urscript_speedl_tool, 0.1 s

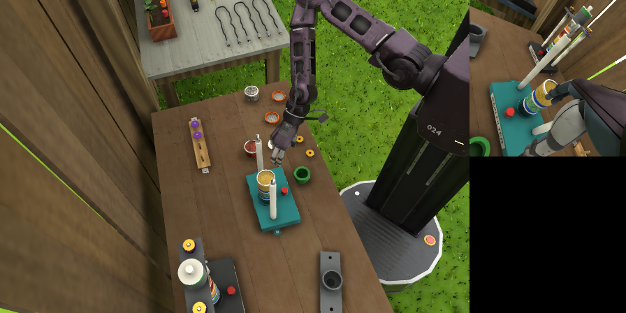R 65 900 589, -1 100 -1, -65 -1 -76, 73, tips 13 -3 104, 20 82 106, 5 82 105, -8 34 56, -18 33 50. Base. Camera 1099, -9 83 55, 99 10 0

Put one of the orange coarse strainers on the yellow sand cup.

speedl(in_tool([-0.139, -0.184, 0.072, -0.01, -0.02, 0.03]), a=5)
rq_move(25)
set_thumb([0.000, 0.000, 0.000])
set_index([0.000, 0.000, 0.000])
set_middle([0.000, 0.000, 0.000])
set_ring([0.000, 0.000, 0.000])
set_little([0.000, 0.000, 0.000])
set_base([0.000, 0.000, 0.00])
